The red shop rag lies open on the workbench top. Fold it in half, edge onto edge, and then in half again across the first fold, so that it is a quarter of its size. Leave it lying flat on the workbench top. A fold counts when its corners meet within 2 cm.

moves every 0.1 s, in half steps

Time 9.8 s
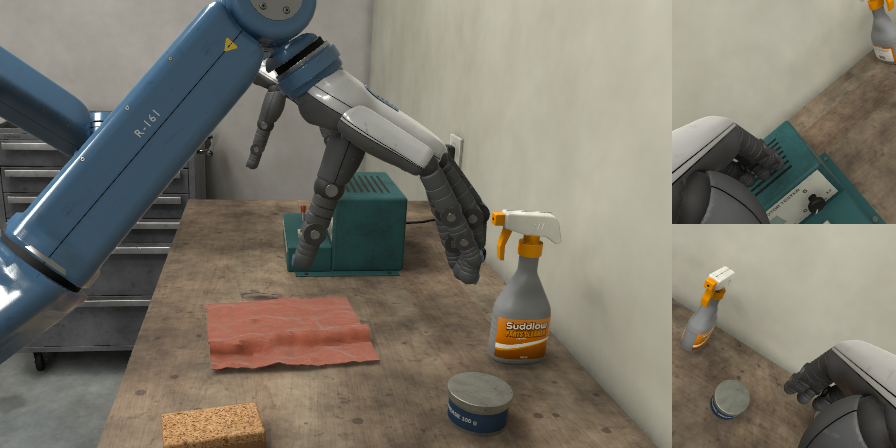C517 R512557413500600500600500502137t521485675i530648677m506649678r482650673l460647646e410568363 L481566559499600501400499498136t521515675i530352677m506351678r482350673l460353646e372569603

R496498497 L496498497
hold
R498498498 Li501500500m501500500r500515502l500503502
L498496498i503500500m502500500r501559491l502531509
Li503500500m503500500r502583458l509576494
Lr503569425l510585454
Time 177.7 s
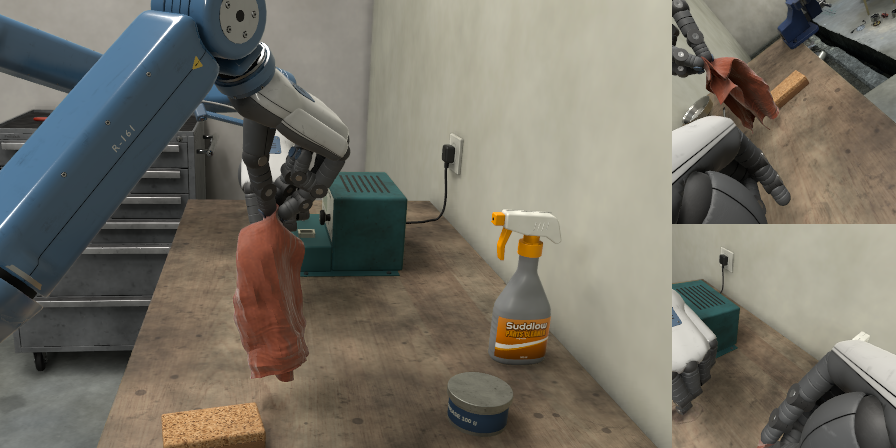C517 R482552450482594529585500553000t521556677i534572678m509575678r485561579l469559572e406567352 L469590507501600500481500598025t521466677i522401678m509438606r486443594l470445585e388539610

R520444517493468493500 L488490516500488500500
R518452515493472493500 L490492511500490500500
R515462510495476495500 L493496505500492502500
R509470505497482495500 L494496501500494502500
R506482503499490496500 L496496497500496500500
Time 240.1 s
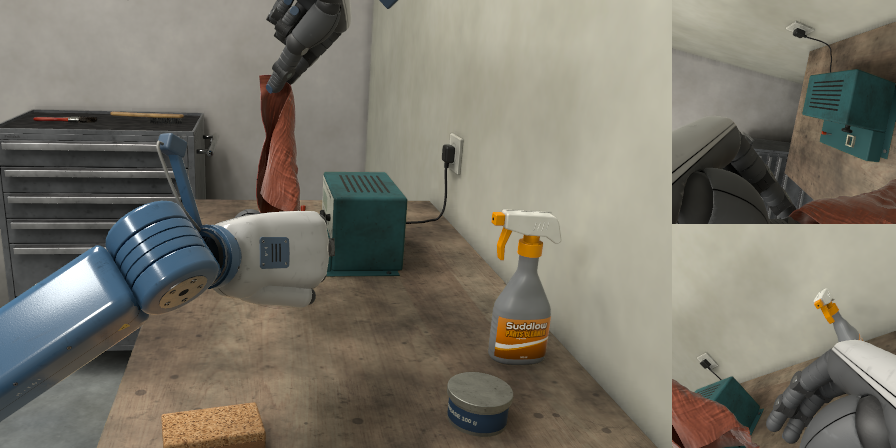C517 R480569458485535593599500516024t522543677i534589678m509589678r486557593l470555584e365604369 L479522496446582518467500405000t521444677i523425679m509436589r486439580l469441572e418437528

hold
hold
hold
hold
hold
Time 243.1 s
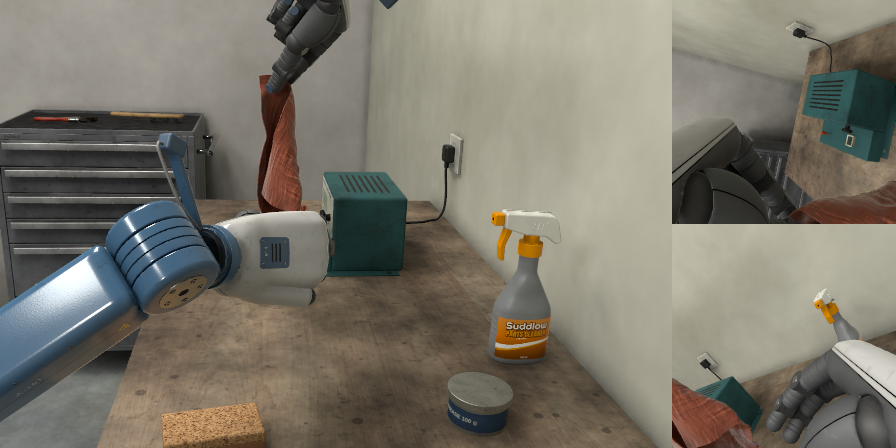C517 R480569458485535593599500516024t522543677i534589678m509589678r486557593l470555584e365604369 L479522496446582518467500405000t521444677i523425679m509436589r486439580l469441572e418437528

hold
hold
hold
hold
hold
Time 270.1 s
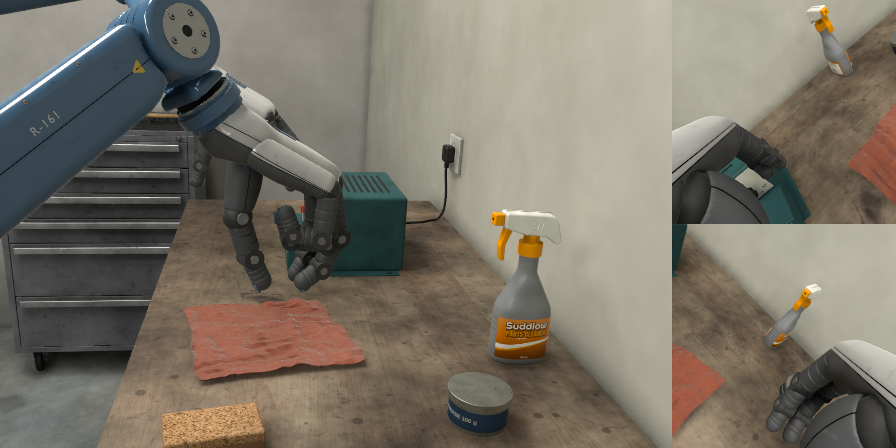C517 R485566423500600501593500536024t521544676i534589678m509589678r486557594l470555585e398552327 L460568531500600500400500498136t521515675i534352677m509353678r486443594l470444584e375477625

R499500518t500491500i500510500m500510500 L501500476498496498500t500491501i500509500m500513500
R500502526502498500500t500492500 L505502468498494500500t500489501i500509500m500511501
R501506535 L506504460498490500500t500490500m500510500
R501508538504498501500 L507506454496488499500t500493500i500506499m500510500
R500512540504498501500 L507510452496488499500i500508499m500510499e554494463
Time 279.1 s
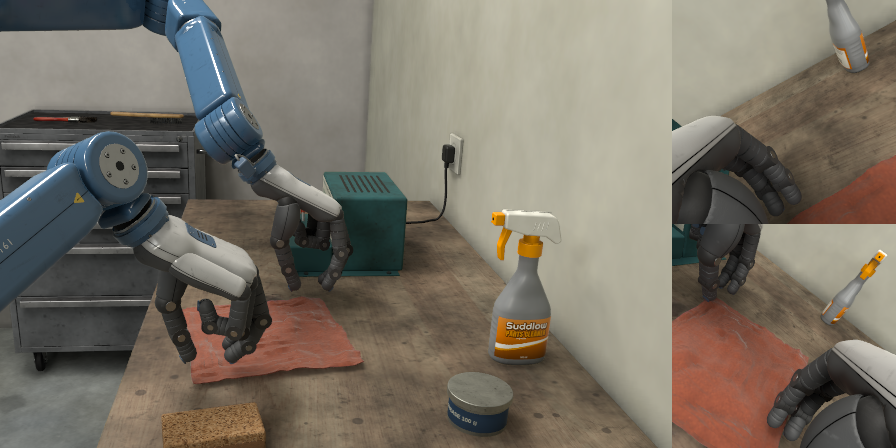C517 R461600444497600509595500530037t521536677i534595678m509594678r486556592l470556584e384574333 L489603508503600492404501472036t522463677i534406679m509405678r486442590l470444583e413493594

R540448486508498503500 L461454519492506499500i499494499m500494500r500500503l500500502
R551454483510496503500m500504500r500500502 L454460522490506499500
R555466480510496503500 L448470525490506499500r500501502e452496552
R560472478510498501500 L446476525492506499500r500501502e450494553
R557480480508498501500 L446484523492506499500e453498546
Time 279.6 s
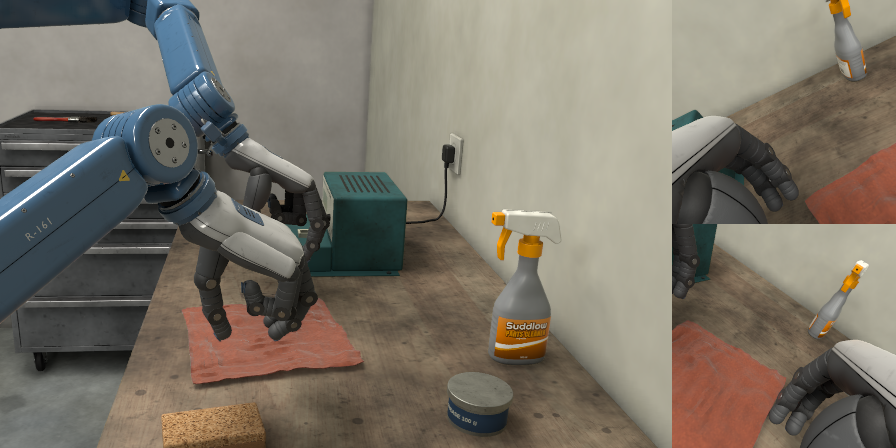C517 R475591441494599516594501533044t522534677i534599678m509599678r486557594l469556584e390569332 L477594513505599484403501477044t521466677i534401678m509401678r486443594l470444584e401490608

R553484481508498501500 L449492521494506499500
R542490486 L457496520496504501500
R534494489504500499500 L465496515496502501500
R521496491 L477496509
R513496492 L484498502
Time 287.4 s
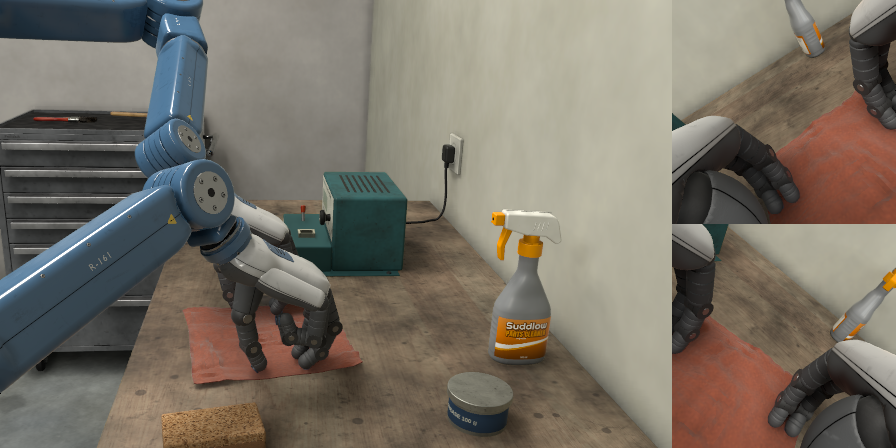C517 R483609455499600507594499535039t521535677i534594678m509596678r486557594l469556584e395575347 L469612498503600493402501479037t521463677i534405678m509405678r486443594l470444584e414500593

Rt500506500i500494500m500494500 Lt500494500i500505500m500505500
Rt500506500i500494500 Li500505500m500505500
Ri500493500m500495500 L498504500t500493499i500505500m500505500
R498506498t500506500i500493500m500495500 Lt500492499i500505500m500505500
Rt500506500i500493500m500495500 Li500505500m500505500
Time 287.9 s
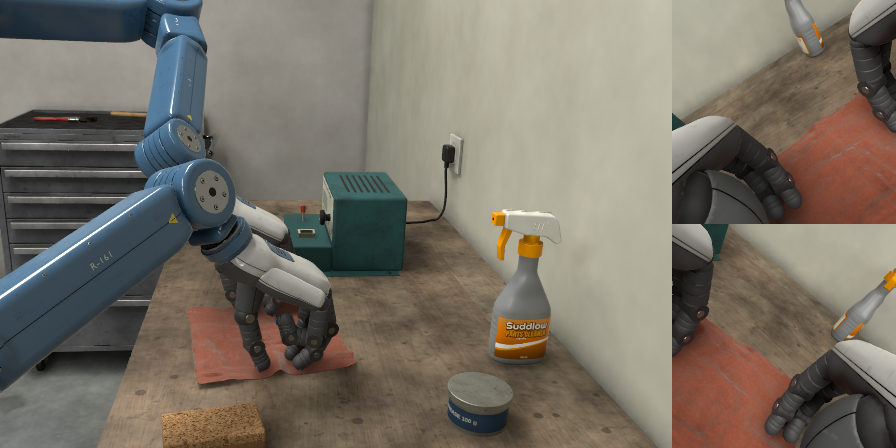C517 R483609455498600507594499535025t521540677i534584679m509589678r486557594l469556584e396575347 L469612498503600493402501479023t522457677i534413678m509412678r486443594l470444584e414500594

Rt500507499i500493499m500495500 L498504498t500495500i500505500m500504500
Rt500507499i500493499m500495500 Lt500496500i500506500m500504500
Rt500506500i500494500m500495500 L496506499t500495500i500506500m500504501
Rt500505500i500495500m500496500 L498506500t500494500i500506500m500504501
Rt500505500i499495500m500496500 Lt500493500i500506500m500504501
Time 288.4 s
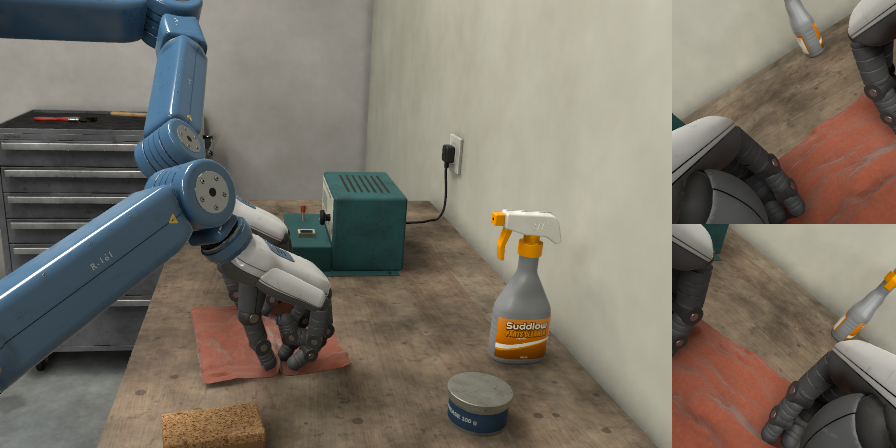C517 R483609455499600507594499535007t521549677i534574678m509581678r486557594l469556584e396575347 L469612498503600493402502479009t522452677i534422678m509420678r486443594l470444584e414500594

Rt500506499i499495499m500495500 Lt500494499i500506499m500505500
Rt500506499 L496506499t500493499i500507499m500505500
Rt500502499m500496500 L496504499t500494499m500504500
Rt500501500i500498500m500496501 Lm500504501
Ri500499500m500496501 Lt500494500m500504501
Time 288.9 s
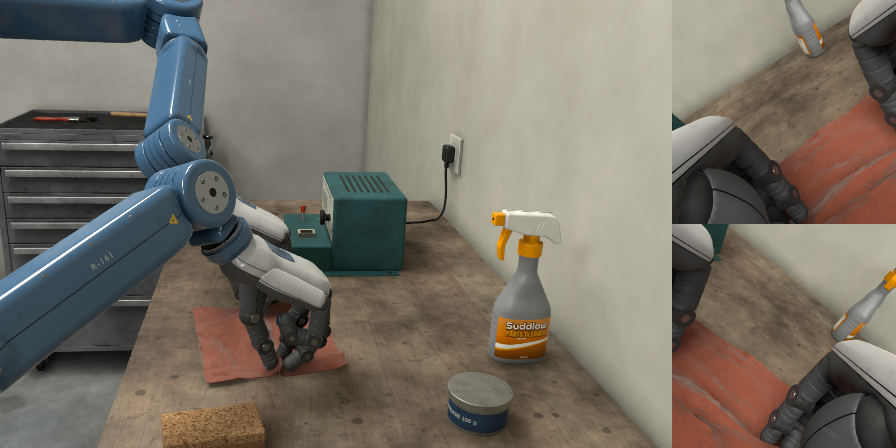C517 R483609455499600507594499535001t521551677i534572678m509574678r486557594l469556584e396575347 L469612498503600493402502479000t522446677i534429678m509426678r486443594l470444584e414500594

Rm500495500 Lm500499500
R497508495500500502500t501508498i499495498m500498498r500501499 Lt500497499i499501500m500501499
Rt501514496i498492497m499496497r500500496l501501496 Lt500491497i499504499m500505498r500500498l500500499
Rt502519495i497491497m499494497r500500496 Lt501486495i498507498m500508497r500500496l501500496
R496506497r500500496l501501496 Lt501482494i498508497m499509496r500500496l501499496
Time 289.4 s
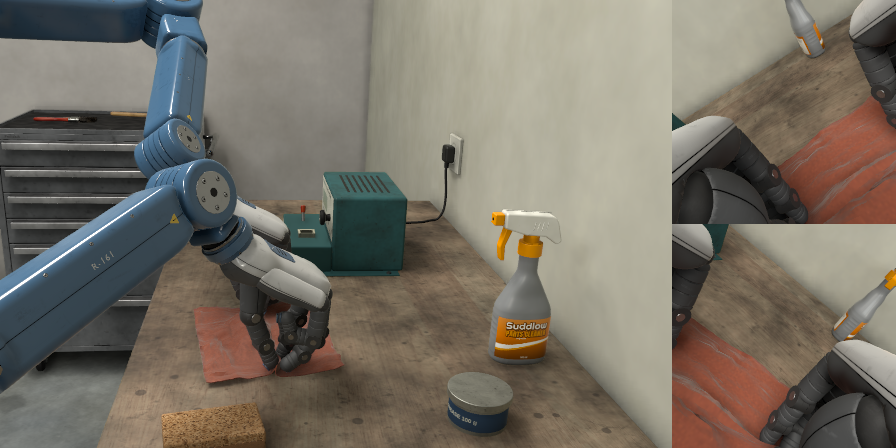C517 R483609455498600507594500535000t521552677i535571678m509571677r486557591l470556581e396575347 L469611498503600493402502479000t522444677i534432678m509427678r486443592l470444583e414500594

Rr500500496l501501497 Lr500500496l501499496
Rr500500496l501501497 Lr500500496l501499496
Rt502517494m499493497r500501496l500501497 Lr500500496
R498504498r499501496l500501497 L498502500r499499496l500499497
R500492498501500496500r499501496l500501497 L500490500500498498500r499499496l500499497
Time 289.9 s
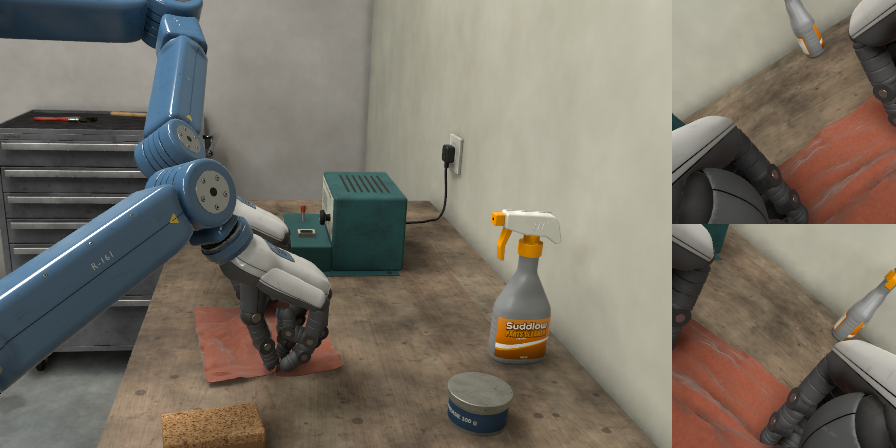C517 R483609455498600507594500535000t521553677i534570678m508571678r486558585l470558576e396575347 L469612498503600493402502479000t521444677i534433677m509427678r486443585l470443577e414500594

R504478499503500492500r499501496l500501497 L502476500503498494500r500499496l500499497
R504466499503500490500l500501497 L504464501503500490500r500499496l500499497
R502462500503500490500r500502498 L502462498503500490500e500486502
R500474500r500502498 L500476498r499498498l500499498e502486498
L500490498
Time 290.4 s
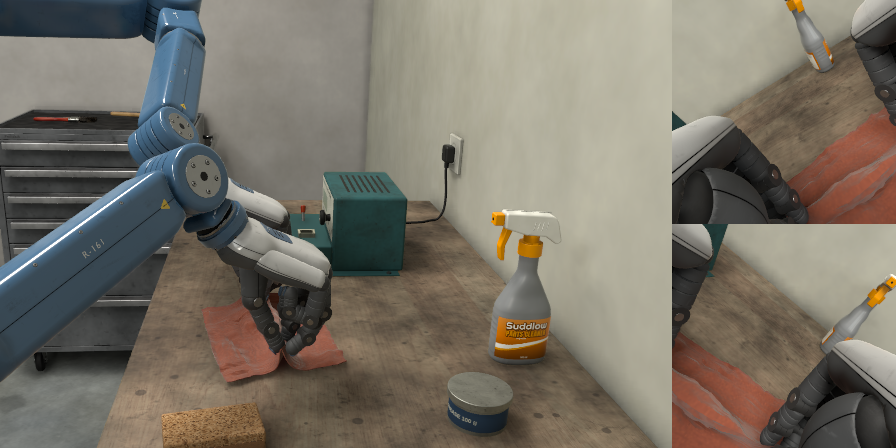C517 R485603455504600509593493535000t521553677i534570678m508571678r486559580l469560573e395574346 L470605498509599495403508478000t521443677i534433677m509427678r486442580l469441573e413498594

Rr499502499 Lr499498499
Lr500498499
hold
hold
R498498500
hold
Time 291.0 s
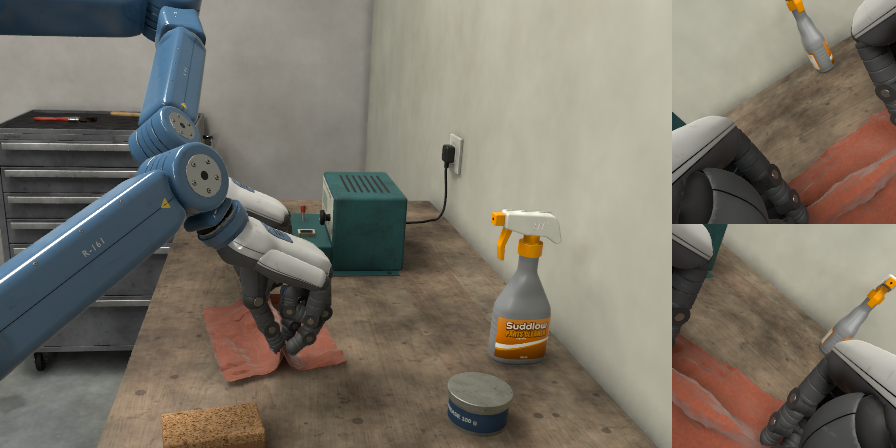C517 R485603455504600509593493535000t521553677i534570678m508571678r485561580l469560572e395574346 L471605498509599495403508478000t521443677i534433677m509427678r486439579l469441572e413497594

R498498500
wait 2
R498496498500500498500 L498496498500502498500
R500494498 L498494498
R502488498501500496500 L500488500501500496500
R504482499501500494500 L502482500503500494500
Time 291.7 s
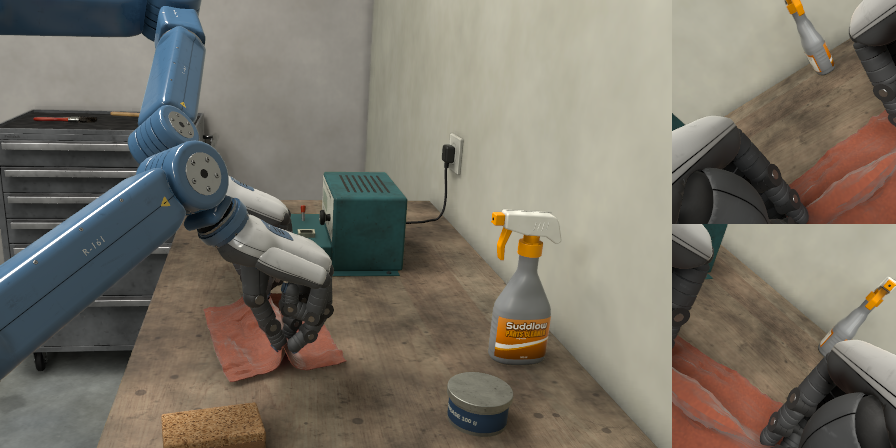C517 R485602455506599509593492535000t521553677i534570678m508571678r485561580l469560572e396573346 L471604498510599495403509479000t521443677i534433677m509427678r486439579l469441572e413497594

R504478499503500494500 L506478501503500492500
R506478499503500494500 L506478501503500492500
R508478499503500492500 L506478501503500492500
R510478501501500492500 L508478501501502492500
R510478499501500492500 L510478501501502492500
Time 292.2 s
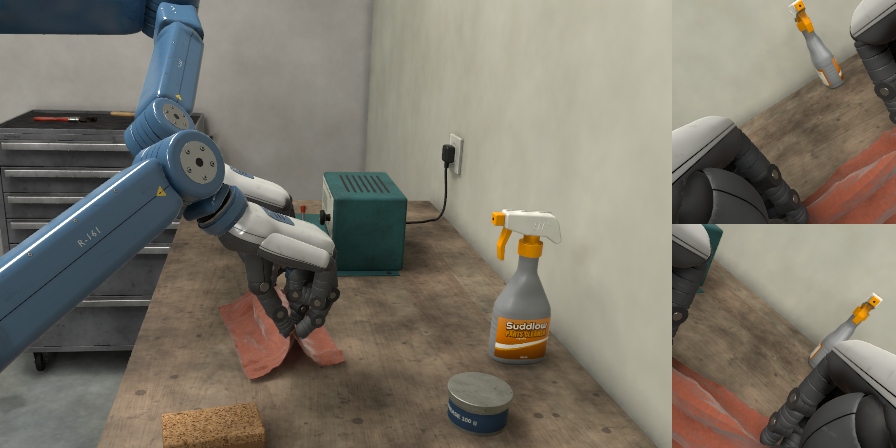C517 R488596456512599510592485535000t521553677i534570678m508571678r485561580l469560572e396573346 L474599499517599498403516480000t521443677i534433677m509427678r486439579l469441572e413496595

R512478502503500492500 L512478504503500492500e503490496
R512478500503500492500 L512478504503500492500e503486496
R512478500503500492500 L512478502503500492500
R514480500503500492500 L510482503503500492500
R514480502503500490500 L512480504503500492500
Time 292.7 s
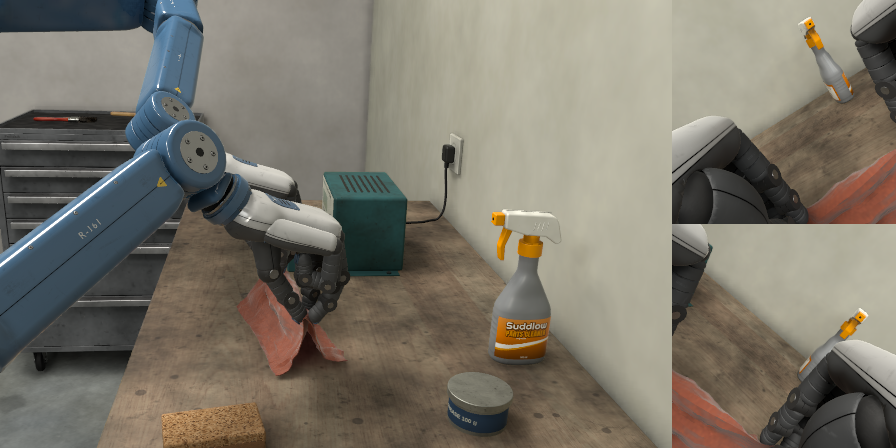C517 R492591456518598513591479535000t521553677i534570678m508571678r485561580l469560572e397573346 L478593501523597499405523481000t521443677i534433677m509427678r486439579l469441572e412493595

R514482502501500490500 L514482504503500492500
R512482502501500492500 L514482504501500492500
R514482500503500492500 L514482504501500492500
R516484500503500492500 L514482504503500492500
R516486502503500492500 L516482504503500492500
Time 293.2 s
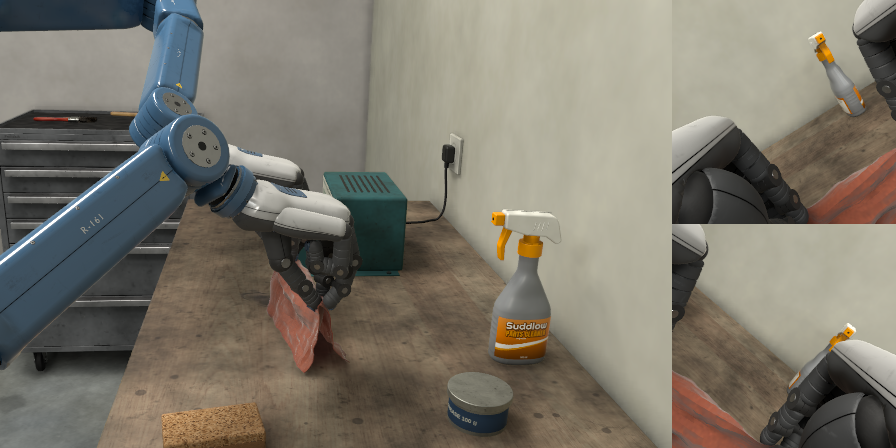C517 R497587458525596514590472534000t521553677i534570678m508571678r485561580l469560572e397572347 L482589502530595501406529481000t521443677i534433677m509427678r486439579l469441572e412492596

R516484502503502492500 L516484502503500490500
R516484502501502490500 L516484504503498490500e505498495
R516484502501500490500 L516486504501498492500e505494493
R516486502503500492500e509494505 L518484505501500492500e503496496
R518486503503500492500 L516488504503500494500
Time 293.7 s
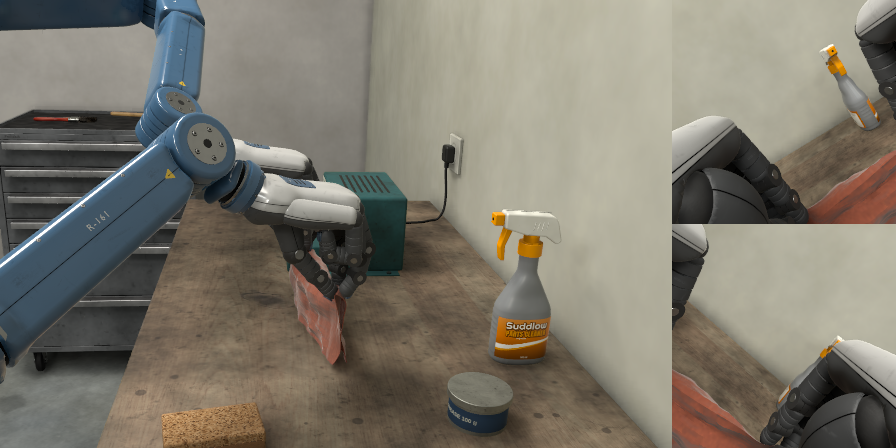C517 R502583459531594516588465533000t521553677i534570678m508571678r485561580l469560572e399572348 L487585504536593503409536481000t521443677i534433677m509427678r486439579l469441572e412491595

R516488502503500492500 L514488504503500494500
R512490502 L514488502503500494500
R508494501501500496500 L510490501501500494500
R506494501501500496500 L504494501501500496500
hold
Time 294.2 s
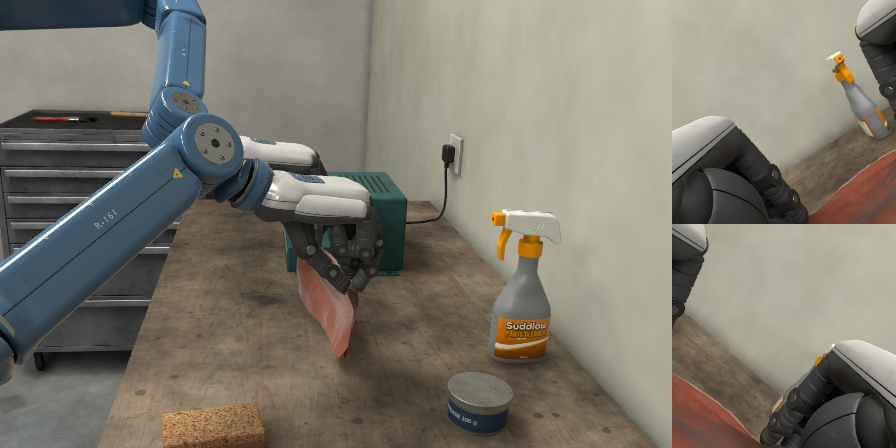C517 R506581460535592517586461533000t521553677i534570678m508571678r485561580l469560572e399572349 L491583505540591504410540482000t521443677i534433677m508427678r486439579l469441572e412491596

L498498498
hold
hold
hold
hold
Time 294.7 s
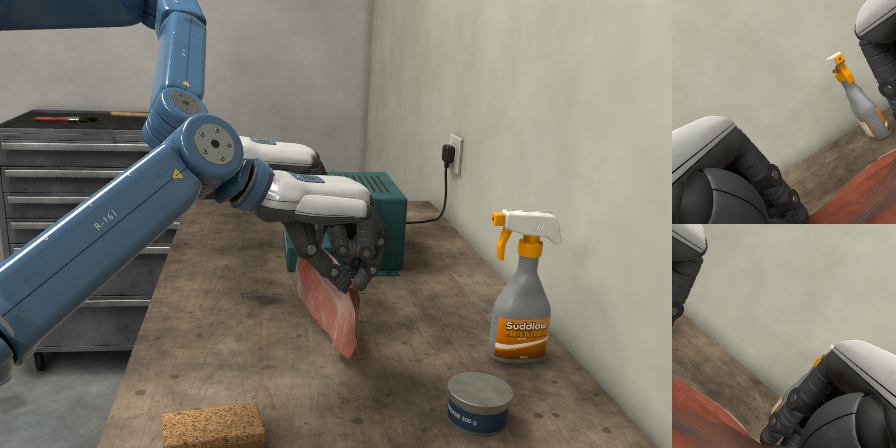C517 R506581460535592517586461533000t521553677i534570678m508571678r485561580l469560572e399572349 L491583505540591504410541482000t521443677i534433677m508427678r486439579l469441572e412491596

hold
hold
hold
hold
hold
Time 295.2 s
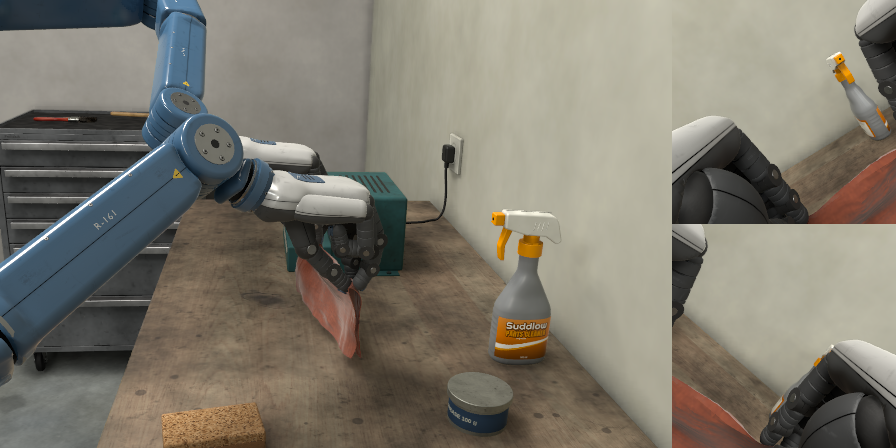C517 R506581460535592517586461533000t521553677i534570678m508571678r485561580l469560572e399572349 L491583505540591504410541482000t521443677i534433677m508427678r486439579l469441572e412491596

hold
hold
hold
hold
hold
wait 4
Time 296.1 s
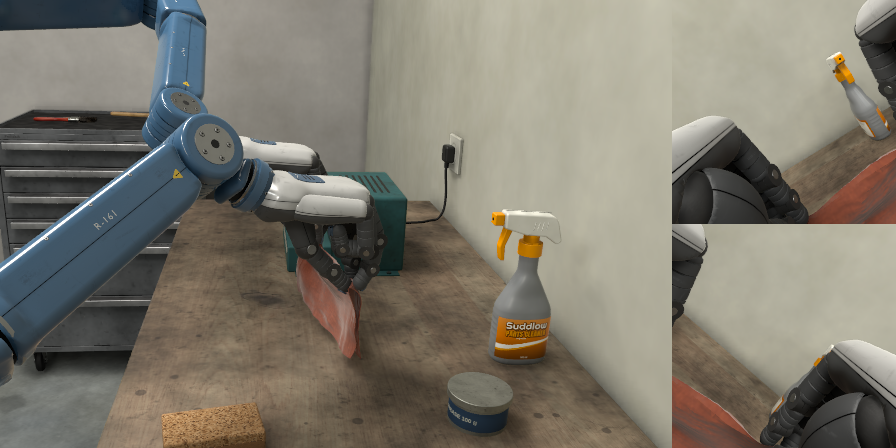C517 R506581460535592517586461533000t521553677i534570678m508571678r485561580l469560572e399572349 L491583505540591504410541482000t521443677i534433677m508427678r486439579l469441572e412491596

R492500497500500498500 L492500497500500498500
R485502494503500496500 L485502494501500496500
R473506490503500492500 L473506492503500492500
R464512487504500488500 L464512487504500488500e512520488
R454518485504500484500 L454518483504500484500e517528478
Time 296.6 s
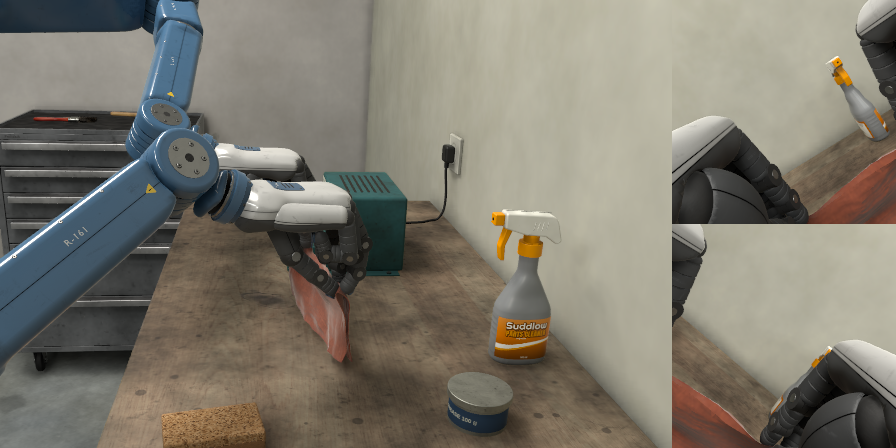C517 R501583459541589519583455532000t521553677i534570678m508571678r485561580l469560572e394576346 L486585504546588505413547483000t521443677i534433677m508427678r486439579l469441572e413494595

R450522483505500482500e465522489 L450522483506498485500e520536475
R448524484504498484500e439534477 L448526482506498485500e520542475
R450526485504498486500e434534482 L450526483504500486500e518542472
R450532485503500490500e437532485 L452530485503500490500
R454532485503500492500 L454532485503500492500e507560483
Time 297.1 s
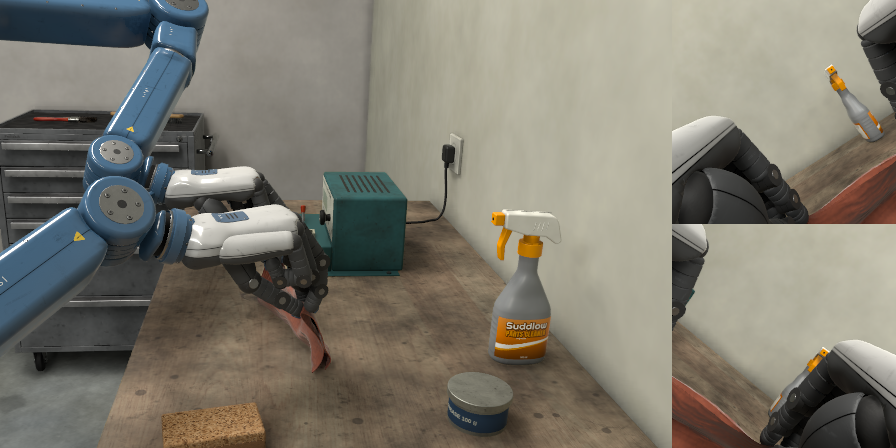C517 R488590455552583522577444531000t521553677i534570678m508571678r485561580l469560572e378584339 L474591500556582509419557484000t521443677i534433677m508427678r486439579l469441572e417503589

R456534486 L456534486e497572493
R457532488502500498500 L458534486502500498500e497562495
R457534488500500498500 L458532486e495558495
R458532486 L458532486500500498500e490564497
R458534484 L457534488e488562498
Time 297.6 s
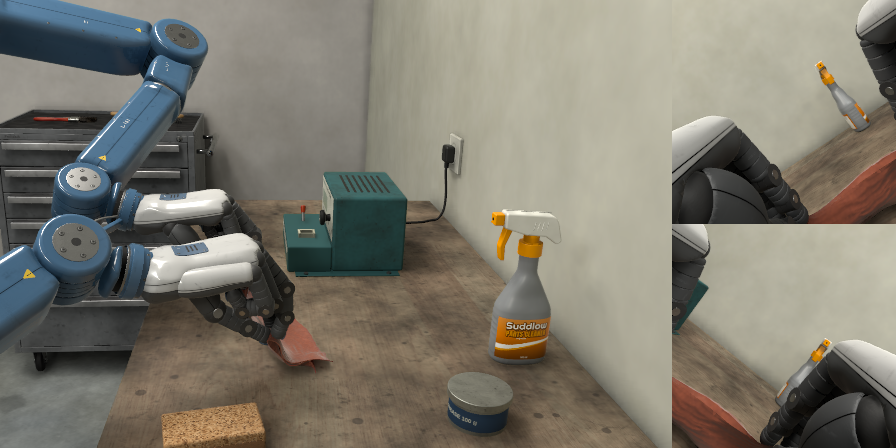C517 R478598452553581523576442530000t521553677i534570678m508571678r485561580l469560572e364589335 L463600497558581510420559485000t521443677i534433677m508427678r486439579l469441572e416519587

R458532486 L458532486e486562496
R459528488 L460530486e484560500
R463528489 L463530489e486552496
R471524490 L471522490e488540496
R477518491 L477516491e488532500
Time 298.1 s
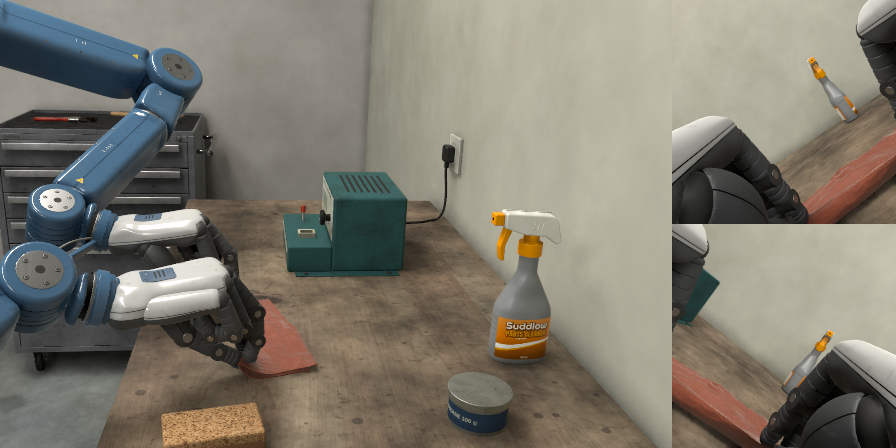C517 R469605449553581523576442530000t521553677i534570678m508571678r485561580l469560572e354591332 L454607494558581510421559485000t521443677i534433677m508427678r486439579l469441572e413533586

R483512493 L483512493e485530504
R488506496 L488508496e485526506
Le489514507
hold
hold
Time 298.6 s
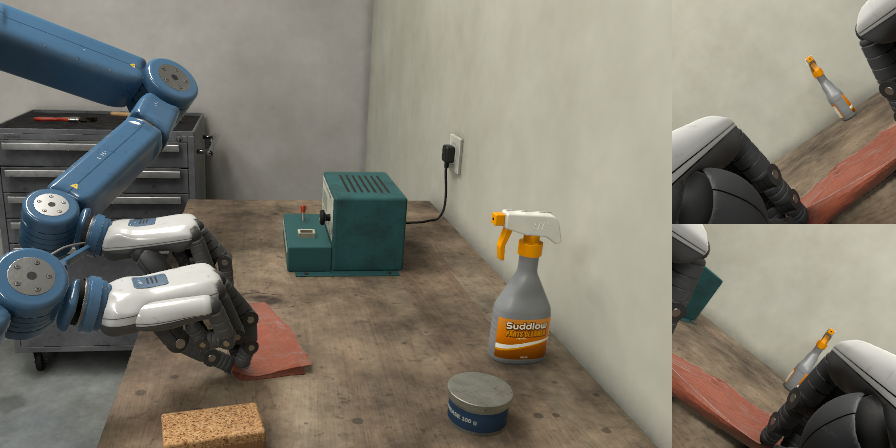C517 R467607449553582523576442530000t521553677i534570678m508571678r485561580l469560572e352591331 L453609494558581509421559485000t521443677i534432677m508427678r486439579l469441572e410539587

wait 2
Rm500494497 Lt502484494i498505498
Rt501507497i499501500m501503499r500499502l501499502 Lt501494497i500496501m500499499r500501502l501501502
Rt500490499i501516502m501517500r500499505l501498503 Lt500512499i501480502m501483500r500503509l501503508
Rt500478500i502529500m500523501r501495510l501497510 Lt501520501i502471501m500475501l501502508
Rt500476501i501528499m500525501r500497511 Lt500527501i501472501m500481500r500502511l501502509
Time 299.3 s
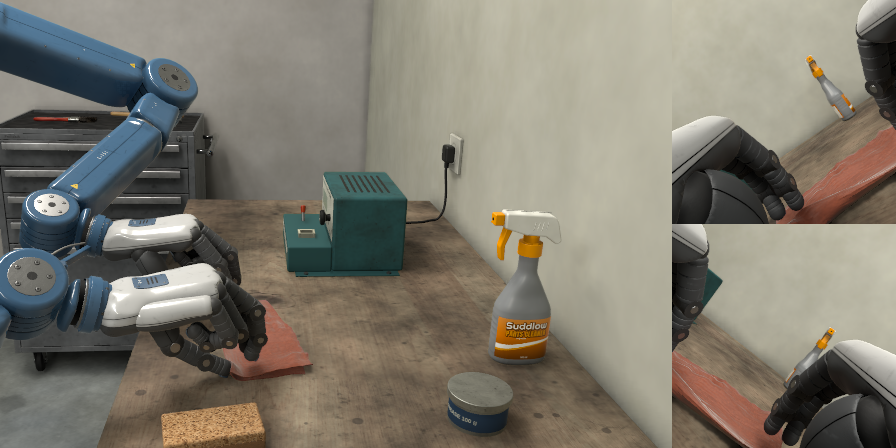C517 R468607449553582523576442530019t522545676i535585680m509586678r486558585l469557577e352591331 L453609494558581509421559485018t522452676i535415679m509412678r486442587l470443579e410539587

Ri499517499m500516500l501499506 Lt500517500i499485499m500486500l500501506
Rt499487501m500508500r500500503l500500503 Lt499515501i498493499r500500503
Rt499487502r500501502 Lt499514501r500500501
Rt499486502l501499501 Lt499515502r500500501
Rt499485502 Lt499516502
Rt499485502 Lt499517502
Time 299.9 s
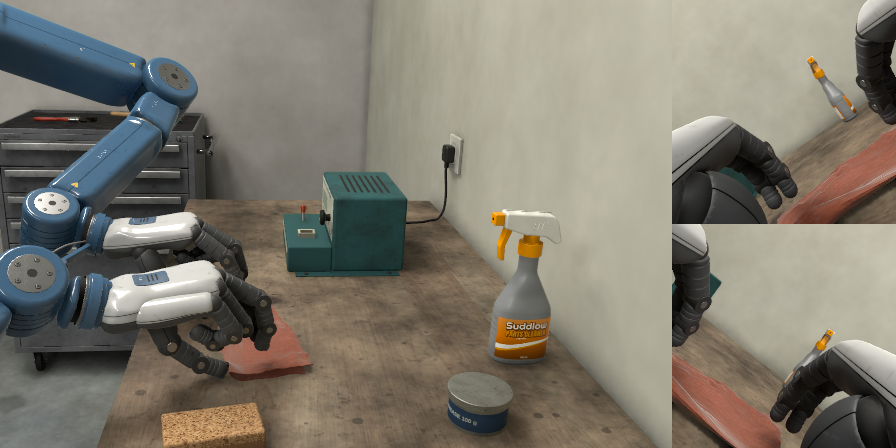C517 R468606449553581523576442530044t522536675i534602678m509602678r486557594l470555584e352591331 L453608494558581509421559484044t522463675i534398678m509398678r486443594l469444585e410538587

Rt499484502 Lt499518502
R492504497t499483502 L492504497t499518502
R477494491t499482502 L475492492t499519502
R462478484499500504500t499482502 L457478488499500504500t499520502
R454454481496502516500 L449454489496498516500e501486506
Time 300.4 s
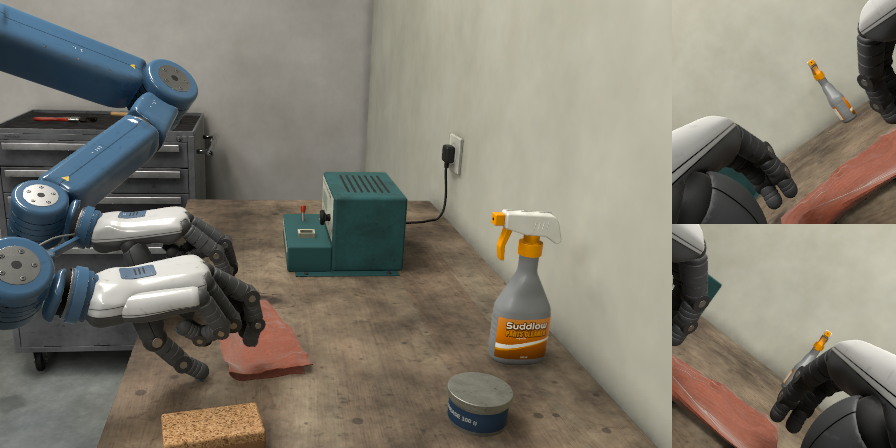C517 R463603447552583523577444530060t521521678i534602678m509602678r486557594l470555584e350590329 L448605493556582509419557484060t521479677i534398678m509398678r486443594l469444585e410539587

R458436480492500527500 L453438491494498527500t499509501e501466520
R472440486490500527500t501508500 L470442496494500527500t500493500e498460526
R485464492493498521500t501512499 L484462496495502520500t501487499e495472521
R494484497496498512500t501511499 L494482497497500510500t501488499e496484514
R498492498t500506499 Lt500493499
